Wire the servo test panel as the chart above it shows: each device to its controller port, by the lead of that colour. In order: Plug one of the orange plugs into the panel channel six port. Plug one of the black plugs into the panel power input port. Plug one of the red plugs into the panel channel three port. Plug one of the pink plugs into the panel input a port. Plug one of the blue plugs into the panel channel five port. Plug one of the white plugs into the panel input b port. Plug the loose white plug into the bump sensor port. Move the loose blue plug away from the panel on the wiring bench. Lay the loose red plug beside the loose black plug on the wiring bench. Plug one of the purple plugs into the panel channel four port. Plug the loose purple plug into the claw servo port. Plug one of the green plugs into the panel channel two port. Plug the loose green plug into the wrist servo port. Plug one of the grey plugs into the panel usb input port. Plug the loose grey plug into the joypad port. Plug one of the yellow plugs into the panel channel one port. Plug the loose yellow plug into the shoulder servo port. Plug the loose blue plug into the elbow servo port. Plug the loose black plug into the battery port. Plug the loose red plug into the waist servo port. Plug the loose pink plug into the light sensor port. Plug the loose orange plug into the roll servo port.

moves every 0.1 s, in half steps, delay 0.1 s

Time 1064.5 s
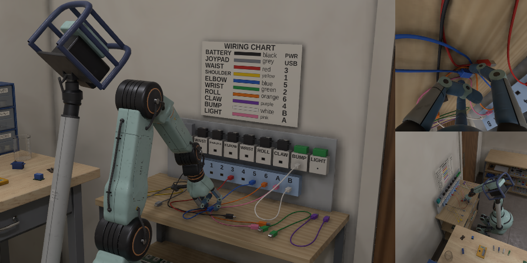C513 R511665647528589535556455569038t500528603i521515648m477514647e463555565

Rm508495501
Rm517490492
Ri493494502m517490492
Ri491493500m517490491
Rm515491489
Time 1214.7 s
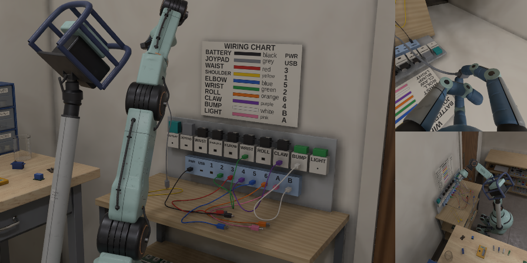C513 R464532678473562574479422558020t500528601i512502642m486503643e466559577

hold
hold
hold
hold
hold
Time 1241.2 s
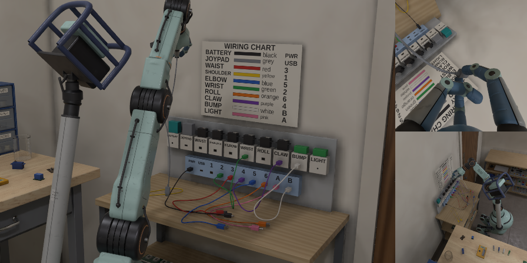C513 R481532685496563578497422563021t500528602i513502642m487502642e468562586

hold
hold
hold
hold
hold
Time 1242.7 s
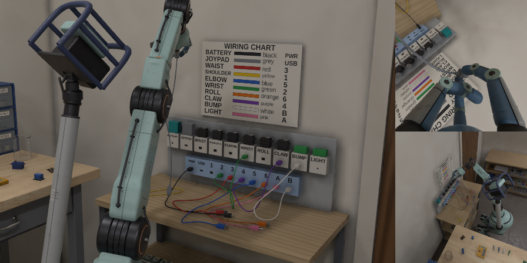C513 R481532685496563578497422563021t500528603i513502642m487502642e468562586

hold
hold
hold
hold
hold
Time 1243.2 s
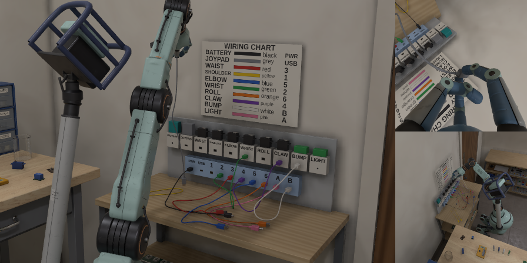C513 R481532685496563578497422563021t500528602i513502642m487502642e468562586

hold
hold
hold
hold
hold
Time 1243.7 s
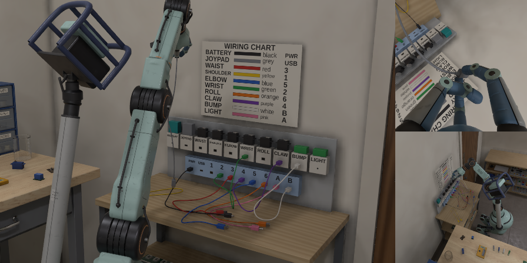C513 R481532685496563578497422563021t500528603i513502642m487502642e468562586

hold
hold
hold
hold
hold
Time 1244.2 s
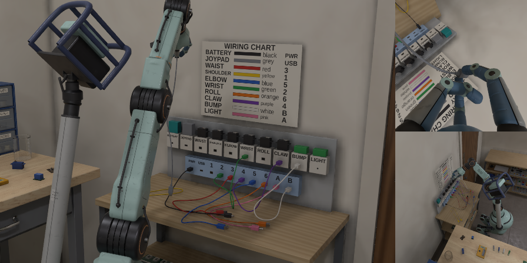C513 R481532685496563578497422563021t500528602i513502642m487502642e468562586

hold
hold
hold
hold
hold
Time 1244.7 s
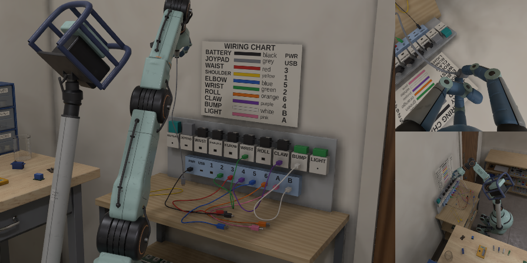C513 R481532685496563578497422563021t500528603i513502642m487502642e468562586

hold
hold
hold
hold
hold
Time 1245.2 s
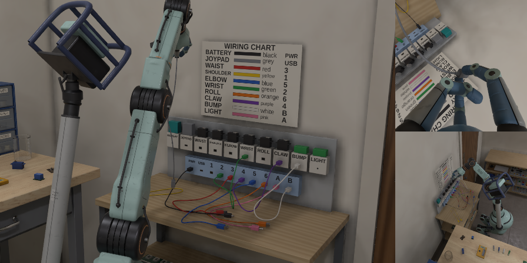C513 R481532685496563578497422563021t500528602i513502642m487502642e468562586

hold
hold
R500504487497510500500
R501508472493518499500
R500506466490520499500
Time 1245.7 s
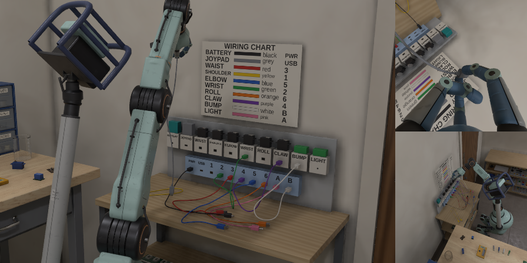C513 R482533683500564577500423564021t500528603i513502642m487502642e466560581

R501510477492516501500
R501518490494510500500
R499520492497504500500
R501526490497506500500
R503530484494512500500
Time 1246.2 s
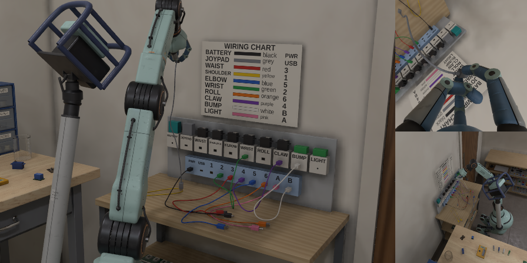C513 R482537678508568573507427568021t500528602i513502642m487502642e465557573

R501528474490518502500
R501522472490520502500
R500518482492514501500
R498516490494506500500
R497522495495502503500
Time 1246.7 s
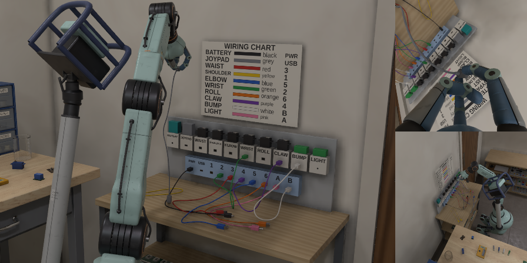C513 R483544672517573566517431571021t500528603i513502642m487502642e464556566

R497530492495500503500
R495534490493500502500
R494538489493500502500
R492540488493500502500
R490544484490500502500
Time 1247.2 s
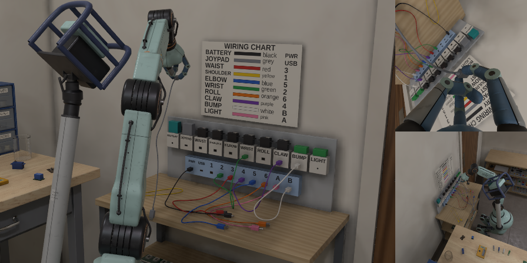C513 R482552670516576563519435574021t500528602i513502642m487502642e464555561

R485552474487500502500
R481562467486500504500
R477566459485500505500
R476568458483500504500
R477572459482500506500
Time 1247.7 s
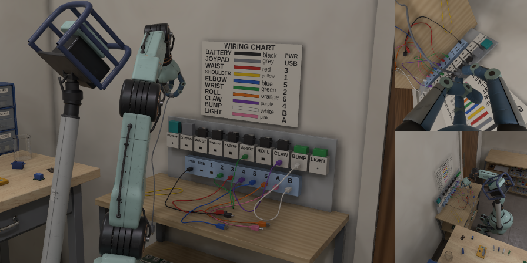C513 R477570661514584553521446581021t500528603i513502642m487502642e465554549

R480574465483502504500
R489584472489504504500
R502592483493508502500
R515600492499512502500
R523606504502514501500
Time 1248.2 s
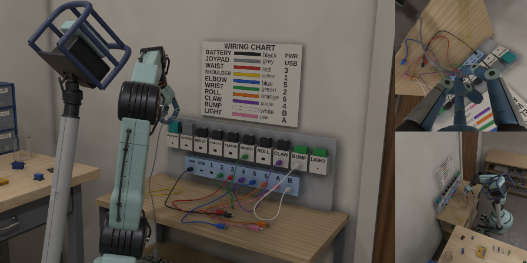C513 R474593654514589543526454585021t500528602i513502642m487502642e464554541

R529604515503514500500
R535598530503512500500
R539582550504512498500
R546570566504512498500
R549564574504510498500
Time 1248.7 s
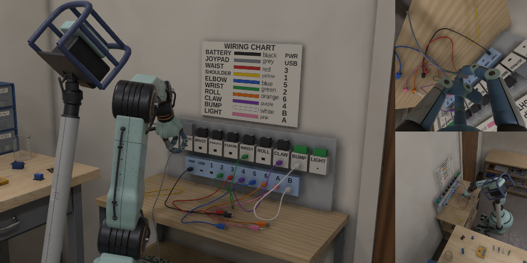C513 R483619662519588544536452580021t500528603i513502642m487502642e462554552

R551562581504510498500
R551560581504510498500
R551562581504510498500
R550560580504508498500
R545554576504508498500
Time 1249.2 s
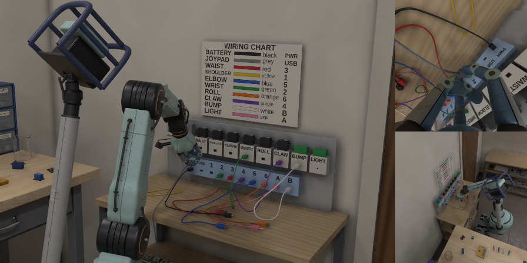C513 R497637684523587544543451575021t500528602i513502642m487502642e466559577

R542546568503506497500
R535536557503504497500
R524522537
R513510519
R505502510
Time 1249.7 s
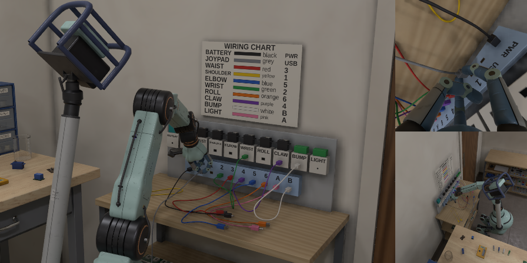C513 R506647698526586544546449573021t500528603i513502642m487502642e470565591

R502502504
hold
hold
hold
R493502508504500498500
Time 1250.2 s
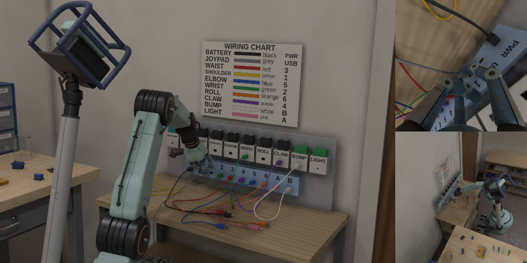C513 R506647699526586544545449573021t500528602i513502642m487502642e470565592

R487506518505500497500
R483510523505500497500
R482510524507500498500
R480510523508500497500
R483510523507500495500
